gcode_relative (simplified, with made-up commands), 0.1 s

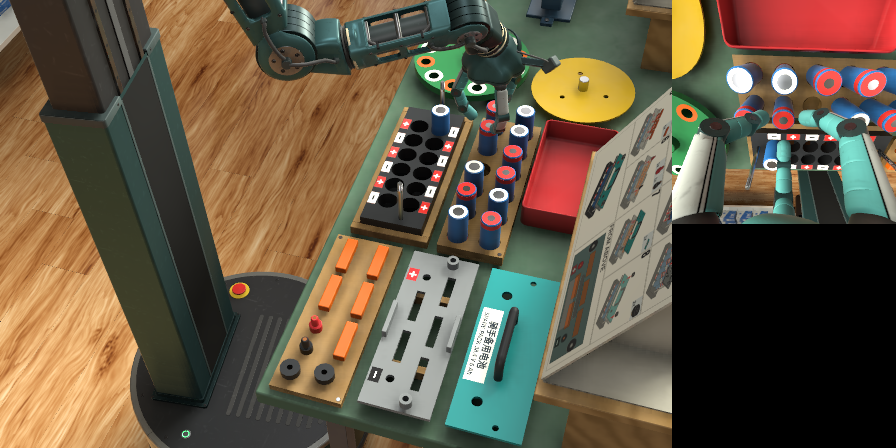R 482 152 101, 0 0 -100, -57 -82 0, 41, tips 0 -29 153, 25 15 152, -25 14 153. Base. Camera 563 -1014 1114, -21 64 -74, 97 22 -8

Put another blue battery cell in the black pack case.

G91 G1 X0.0 Y0.1 Z-5.8 A0.0 B0.0 C0.0 S40.7
